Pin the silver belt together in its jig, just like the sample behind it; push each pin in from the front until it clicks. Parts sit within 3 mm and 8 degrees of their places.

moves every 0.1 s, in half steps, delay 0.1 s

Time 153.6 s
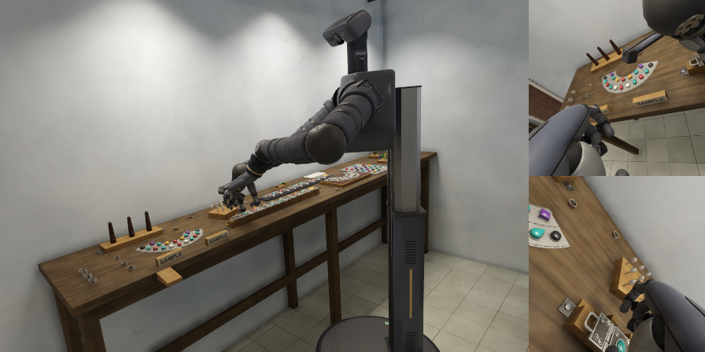C513 R460609602519596520430499571029t516517607i516577608m507544573r490542562l479539558e522558635 L475589530500600500595500468028t516483607i517423608m506456574r490460566l479461560e533529450

R500446500m500500501r500500502l500500502
R500470500
R500490500r500500502
hold
Rr500499501
hold
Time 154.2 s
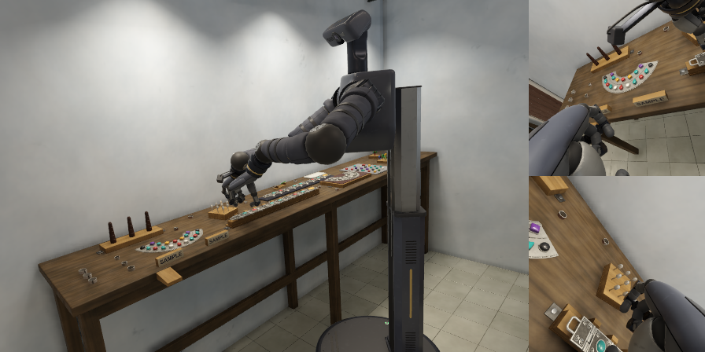C513 R460604602519596520430499571029t516517607i516577608m507544574r490541565l478539560e521556636 L475589530500600500595500468028t516483607i517423608m506456574r490460566l479461560e533529450

Rt501498504i499503506
Rt502491512i498512514r500500501
Rt500482516i498522515
Rt499477511i500523508r500500501
Rt499482504i501513501
Rt500490500
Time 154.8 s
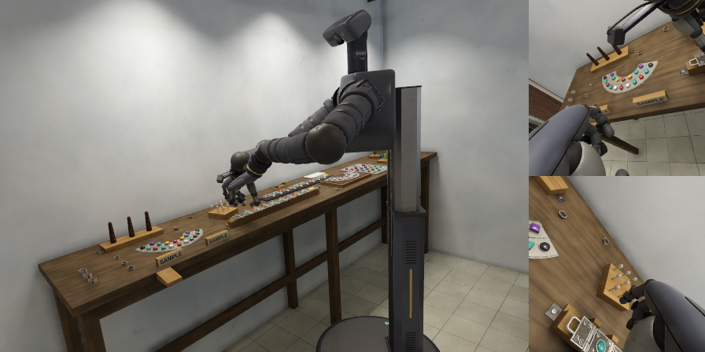C513 R460604602519596520430499571067t516492624i515604624m507544574r490541566l478539560e521556636 L475589530500600500595500468028t516483607i517423608m506456574r490460566l479461560e533529450

Rt499496499
Ri500501500
hold
Rt500499500
hold
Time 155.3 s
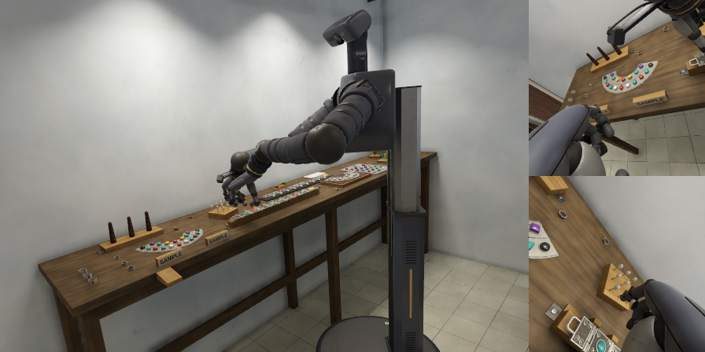C513 R460604602519596520430499571073t515487623i515606624m507544574r490541566l478539560e521556636 L475589530500600500595500468028t516483607i517423608m506456574r490460566l479461560e533529450

hold
R499500528489500509500t500512502i500492502 L512504513511502493500
R499500559478498519500i500489502e527516593 L526512529522502485500
R499502589469498528500t500512501i500488501 L538516544530502478500
R499502605464498535500t500510500i500489500 L547520553535504474500
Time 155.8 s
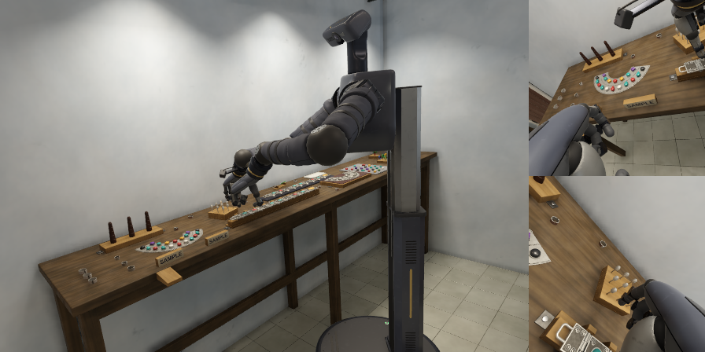C513 R458604614503600503429500570052t515501625i515592626m507544574r490541566l478539560e526559652 L481592537513598517594494466028t516483607i517423608m506456574r490460566l479461560e534530449

R498502613460498539500t500509500i500490500 L549522555541506471500
R499502611458498539500t500510500i500489500e605504632 L551524554543506469500
R499502605460498539500t500510500i500489500e607492616 L551526554543506469500
R498504597464498535500t500509500i500489500e600486591 L551528556543506469500
R499516573473498525500t500508500i500488500e575492557 L551528556543504469500
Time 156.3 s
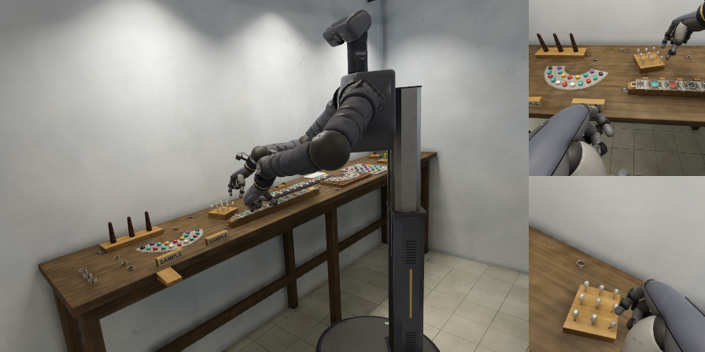C513 R457605641471591469428500569028t515516625i515574626m507544574r490541566l478539560e553560685 L496598554540576551588483456028t516483607i517423608m506456574r490460566l479461560e535535450

R498524547482498518500t500509500i500488500e548498530 L551528556543504469500
R498520520491500509500t500510500i500493500 L549532557543504471500
Rt500502499i500496499 L549538557543504471500
Rt500506498i501492498m500500499r500500499l500500499 L549552555541504471500
Rt500501500i500499500m499500501r500499500l501500500 L546568551537504473500
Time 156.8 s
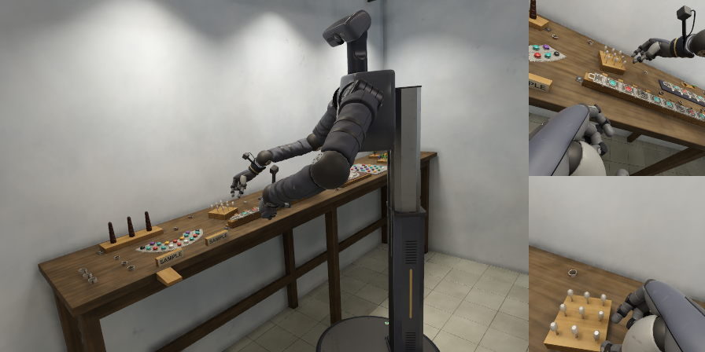C513 R456608645466587464427500569014t515525624i515563625m507544573r490541566l478539560e559560689 L508607568558543570581478446028t516483607i517423608m506456574r490460566l479461560e538552458

Rt500505499i500497499m499500500r500500499l501500499 L537580542530504480500
Rt501508498i501494498m500500497r500500497l500500498 L523586527519502488500
Rt500502500i500502500m500500501r500500501l500500501 L512578513509500493500
Ri500502501m500500501r500500501l500500501 L505562505504500498500
Rt500502500i500498500m500500499r499500500l500500499 L502534502
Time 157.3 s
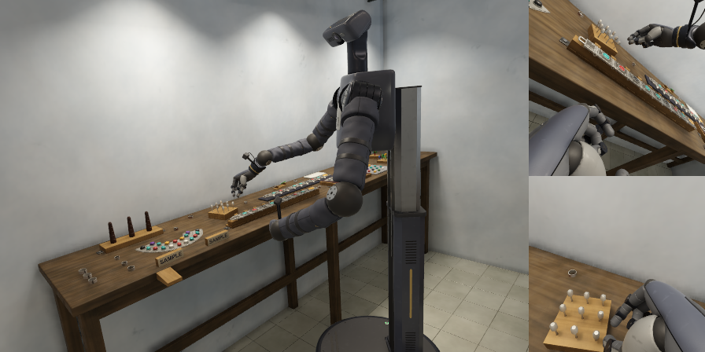C513 R456608645466587464427500569008t516530624i516562625m506544574r490540566l479539559e559560689 L514626575563523574578478441028t516483607i517423608m506456574r490460566l479461560e548572473

Rt500509498i501491498m500500497r500500497l501500497 L500512500
Rt499499501i499503501m500500501r500500501l500500501
Rm500500502l500500502
Rm500500502
Rm500500501
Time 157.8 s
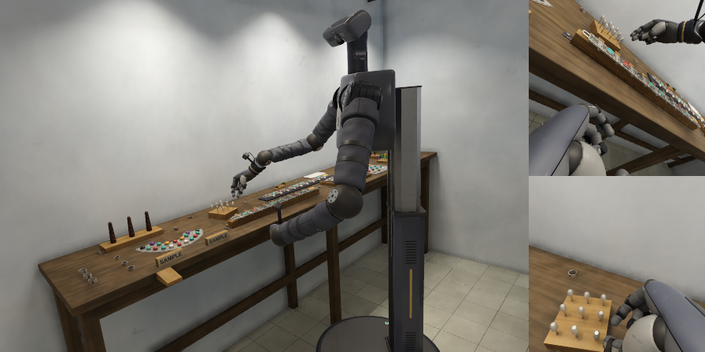C513 R456608645466587464427500569009t515530625i515563625m506544574r490540566l479539560e559560689 L514628575563524574578478441028t516483607i517423608m506456574r490460566l479461560e548573473

R498500500
hold
hold
R500498500
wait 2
R493512489498500502500
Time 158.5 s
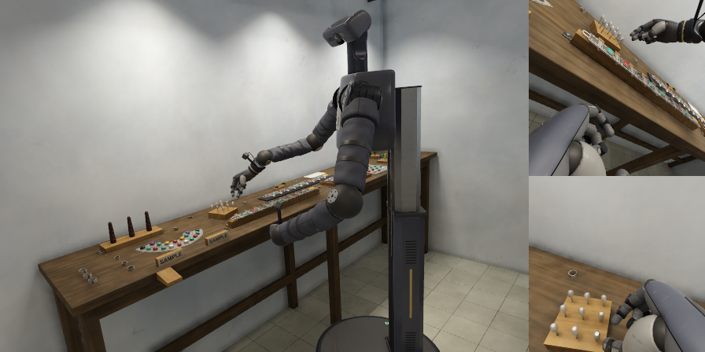C513 R456608645466587464427500569009t515529625i515563625m506544574r490540566l479539560e559560688 L514628575563524574578478441028t516483607i517423608m506456574r490460566l479461560e548573473

R485524480499500506500
R485526478
R488522485498500502500
R493518491
R496516497t500506500i500496500
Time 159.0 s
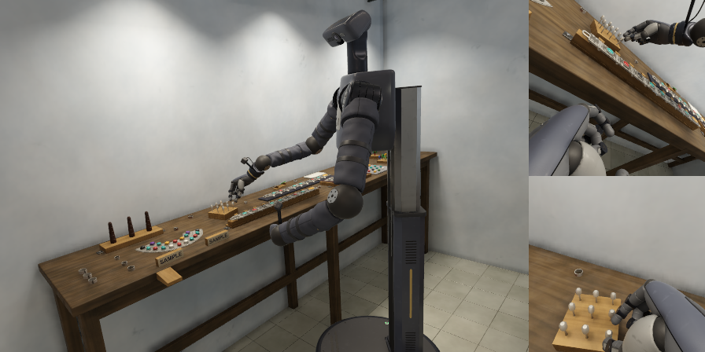C513 R453614641463585463427499569009t515529625i515563625m506544574r490540566l479539560e557564683 L514628575563524574578478441028t516483607i517423608m506456574r490460566l479461560e548573473

R498512498t501507500i501495500
Rt501507500i501494500
R500502500t500506500i501495500
Rt500503499i500497499
Rt500507497i501493497m500500498r500500498l500500499
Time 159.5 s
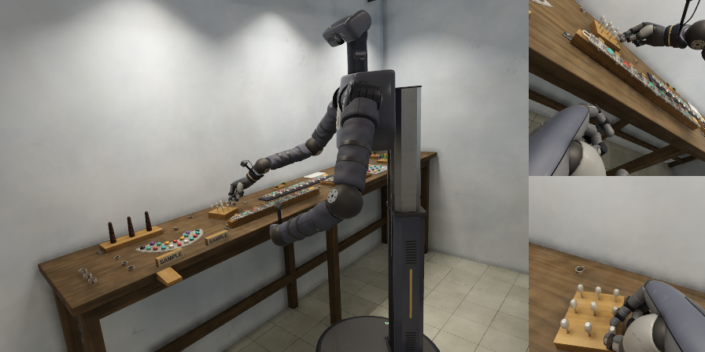C513 R452615640463585463427499569000t515536625i516558626m506544574r490540566l479539560e557565683 L514628575563524574578478441028t516483607i517423608m506456574r490460566l479461560e548573473

Rt501512495i502488495m500500497r500500497l501500497
R500500500t501513495i502488495m500500497r500500497
Ri502488496m500500497r500500497l501501497
Rm500500497r500500497
Rm500500497r500500497l500500498
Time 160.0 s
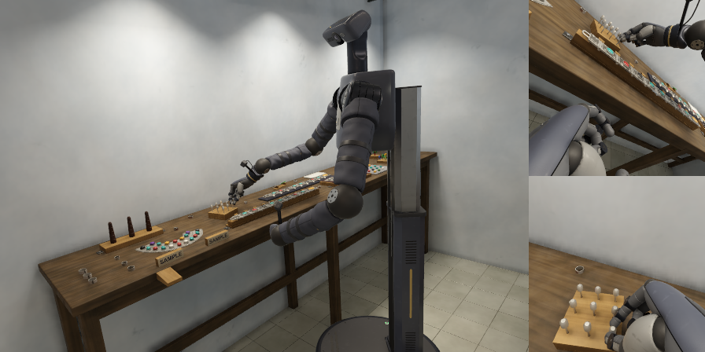C513 R452616641463585463427499569000t515537624i516558625m506544570r490540562l479540556e557565683 L514628575563524574578478441028t516483607i517423608m506456574r490460566l479461560e548573473

R500496500t502512496m500500497r500500497l500500498
R500478500
R502458502m500500497r500501497l500501498
R508444501502500502500
R516438502506498503500m500500497l500501498e505474528
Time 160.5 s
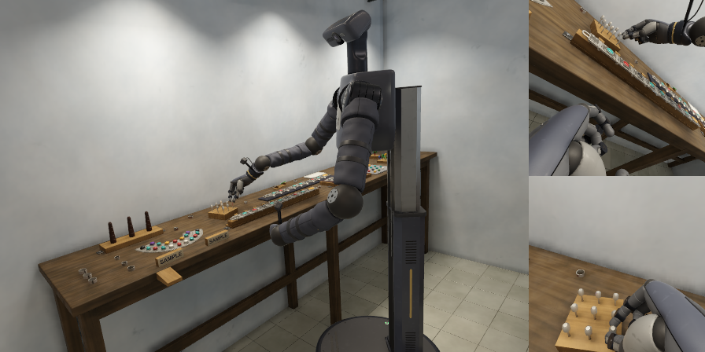C513 R453610641463585463427499569000t515537624i516558625m506544566r490541558l479540553e557563685 L514628575563524574578478441028t516483607i517423608m506456574r490460566l479461560e548573473

R545444509519492508500m500500497r499501499
R578458515531488510500
R601480518538484514500
R607494519540482515500m500501500r500502499l500501499
R609502517542482515500e575470539
